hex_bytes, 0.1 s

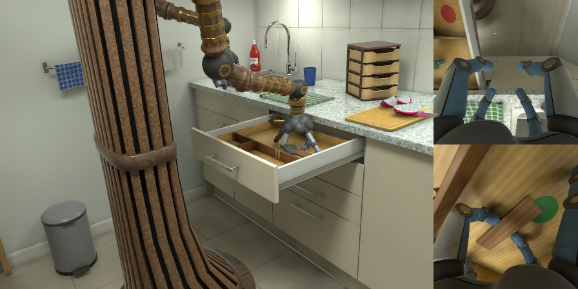R 301 640 1512, 0 100 0, 86 0 51, 42, tips 0 -30 163, 146 0 158, 0 31 163, -146 0 158. L 19 395 1902, -1 100 0, -97 -1 22, 80, tips 0 50 179, 50 0 179, 0 -50 179, -50 0 178. Base. Camera 1413, -3 35 93, 100 8 0

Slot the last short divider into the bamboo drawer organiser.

8017FC7FE800800800DD18008167EE7CD8008268007DD7ED82C800823800800800800800800973800800800800800800800800800800800800800800800
